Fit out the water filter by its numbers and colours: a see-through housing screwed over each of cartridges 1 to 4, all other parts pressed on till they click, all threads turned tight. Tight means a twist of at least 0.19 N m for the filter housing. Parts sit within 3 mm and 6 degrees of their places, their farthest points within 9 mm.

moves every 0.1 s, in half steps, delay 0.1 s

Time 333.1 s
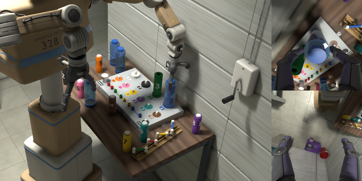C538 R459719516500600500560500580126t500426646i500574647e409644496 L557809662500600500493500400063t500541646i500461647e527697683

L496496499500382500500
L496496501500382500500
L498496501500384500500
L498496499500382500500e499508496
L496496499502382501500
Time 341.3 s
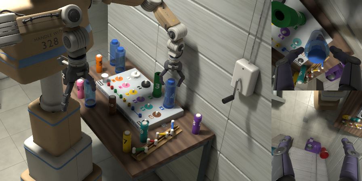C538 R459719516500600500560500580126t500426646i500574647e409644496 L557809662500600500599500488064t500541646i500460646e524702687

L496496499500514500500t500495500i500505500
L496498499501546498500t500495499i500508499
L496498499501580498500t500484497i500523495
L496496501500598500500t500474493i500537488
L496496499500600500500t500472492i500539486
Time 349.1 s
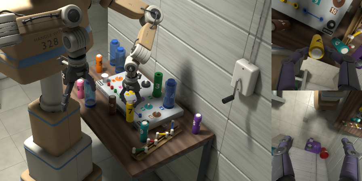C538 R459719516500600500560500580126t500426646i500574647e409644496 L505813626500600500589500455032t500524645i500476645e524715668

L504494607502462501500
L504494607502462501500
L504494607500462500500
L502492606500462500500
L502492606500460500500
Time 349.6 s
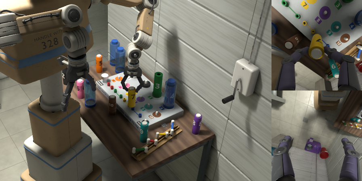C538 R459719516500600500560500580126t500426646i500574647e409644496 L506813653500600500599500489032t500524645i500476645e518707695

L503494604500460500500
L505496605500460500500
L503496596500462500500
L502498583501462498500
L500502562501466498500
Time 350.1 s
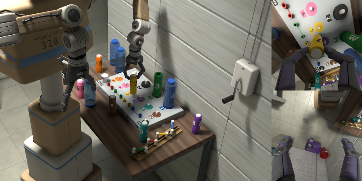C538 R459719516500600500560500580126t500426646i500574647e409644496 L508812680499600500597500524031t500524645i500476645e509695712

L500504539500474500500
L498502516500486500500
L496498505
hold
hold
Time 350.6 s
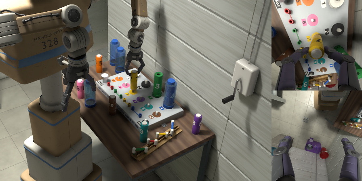C538 R459719516500600500560500580126t500426646i500574647e409644496 L508813689500600500591500542032t500524645i500476645e507692715

hold
hold
L497498497
hold
hold
L496496499
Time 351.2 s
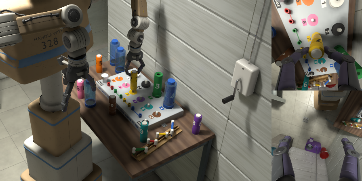C538 R459719516500600500560500580126t500426646i500574647e409644496 L508814689500600501591500542032t500524645i500476645e507693714

hold
L496498499t500471487i500542478
L497506497498500499500t500462479i500552465
L495516495t500461478i500553464
L497524497t500460477i500554463
L496528499
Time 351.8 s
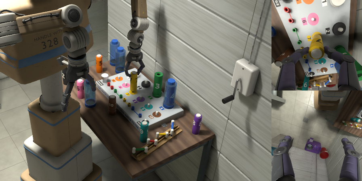C538 R459719516500600500560500580126t500426646i500574647e409644496 L508816688500600500591500542031t500524645i500476645e507694714

L498526499
L498526499
L496524499
L497528497
L497528495e512524480
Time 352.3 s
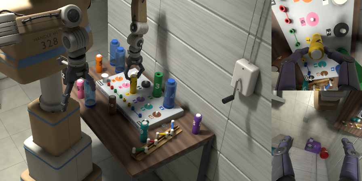C538 R459719515500600500560500580126t500426646i500574647e409644496 L508821689500600500591500542030t500523644i500476644e508698711

L497526495
L497510495t500461479i500553466
L497496497
L497494497
hold
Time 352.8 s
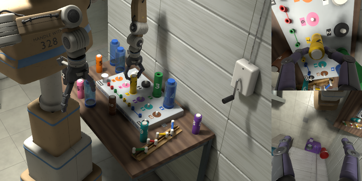C538 R459720516500600500560500580126t500426646i500574647e410644496 L508821689500600500591500542030t500524644i500477644e509698711

L497496495i500553463
hold
hold
L497494495
L497492495
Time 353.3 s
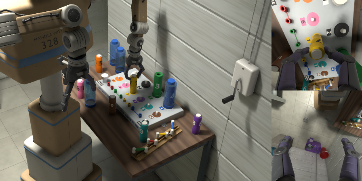C538 R459719516500600500560500580126t500426646i500574647e409644496 L508821689500600500591500542030t500524644i500477644e509698711

hold
hold
L497496495t500468485i500543476
Lt500489497i500517495
Lt500501500i500499500
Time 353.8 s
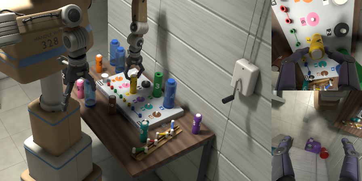C538 R459719516500600500560500580126t500426646i500574647e409644496 L508821689500600500591500542031t500524644i500477645e509698711

L499492498t500503500i500497500
L496476499t500504500i500495500
L491454502500498500500t500516501i500482501
L469438516500492500500t500519501
L447432529500484500500t500512501i500488501
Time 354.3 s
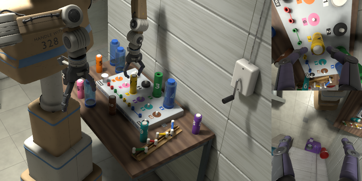C538 R459719516500600500560500580126t500426646i500574647e409644496 L507815689500600500590500543055t500537646i500465646e508695713

L420450542500480500500t500503500
L403474550500480500500
L396494555500480500500i500499500
L395504557500480500500t500499500
L395510552498480499500
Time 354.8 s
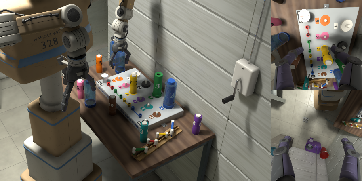C538 R459719516500600500560500580126t500426646i500574647e409644496 L485807701500600500581500558070t500544646i500458646e501684720

L392510547499480498500
L390510540501480498500e486572498
L389510536501480498500
L380510531500478500500
L379510525500480500500e431582508
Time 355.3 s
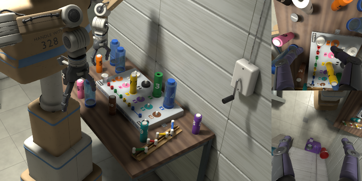C538 R459719516500600500560500580126t500426646i500574647e409644496 L458810712500600500570500571069t500544646i500457646e498699719

L381510519501480498500e421576508
L380510515501480498500
L381510509500480500500
L380510507500478500500e395544505
L393512506502478499500
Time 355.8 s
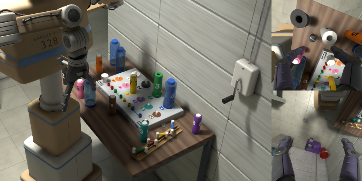C538 R459719516500600500560500580126t500426646i500574647e410644496 L428813716499600499556501583069t500544646i500457646e478718721

L407512508502480499500
L434514505502484501500
L458512503500488500500
L479506501
L492500500502498501500
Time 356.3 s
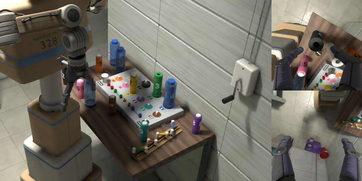C538 R459719516500600500560500580126t500426646i500574647e410644497 L410817718500600500543500590069t500544646i500457646e458724720

hold
hold
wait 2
L500500500
hold
hold
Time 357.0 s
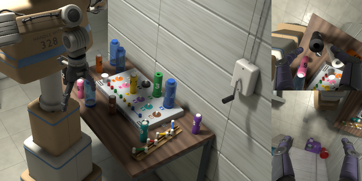C538 R459719516500600500560500580126t500426646i500574647e410644496 L409817718500600501542500591069t500544646i500457646e457724720

hold
L496520499t500488500i500512500
L496540499
L496546499t500488500i500512500
L496538499t500497500i500505500
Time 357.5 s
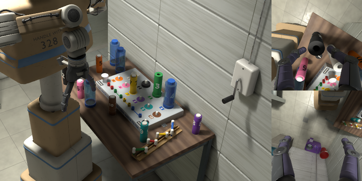C538 R459719516500600500560500580126t500426646i500574647e410644496 L410823718500600500543500591050t500533646i500467646e456726719

L498522499t500488497i500517496
L498510499t500496499i500506499
Lt500486497i500519495
Lt500477492i500532487
Lt500473490i500537484
L498496501
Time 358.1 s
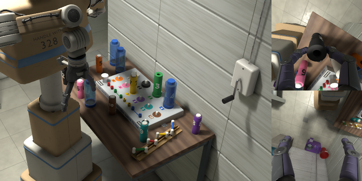C538 R459719516500600500560500580126t500426646i500574647e410644497 L409827718500600500542500591038t500527645i500473646e455728717

L500482500t500476492i500535486
L502460499t500478492i500533487
L512432495500498500500t500479493i500531488
L522416494500496500500t500480494i500529490
L547412486498494499500t500481494e551448533
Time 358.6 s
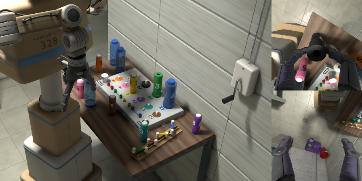C538 R459719516500600500560500580126t500426646i500574647e410644497 L410820717500600501542500591037t500527645i500473646e458725719

L570418480498494499500i500528490e564436532
L590440473499496498500t500482494i500527490e575440520
L602460468499496498500t500483495i500526491
L611478466499496498500
L611490466498494499500
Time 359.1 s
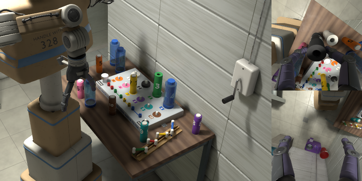C538 R459719516500600500560500580126t500426646i500574647e410644496 L429803712499600501538499592038t500527645i500473646e475711725

L612498468498494499500
L609500474498494499500
L612500479
L612500483498496499500t500484495i500525492
L613500489500496500500
